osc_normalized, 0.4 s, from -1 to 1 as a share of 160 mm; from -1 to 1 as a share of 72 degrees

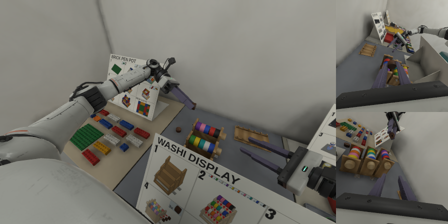R 534 -99 126, 47 82 -33, 85 -32 42, 46. L 548 161 219, -12 -88 -47, -90 -11 43, 31. Base. Camera 143 43 514, 67 39 -63, 51 -86 0

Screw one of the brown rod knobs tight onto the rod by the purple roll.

[0.016, 0.187, -0.048, -0.073, -0.430, 0.160, 0.29, 0.006, 0.108, -0.545, -0.026, -0.079, -0.076, 0.65, 0.000, 0.000, 0.000]
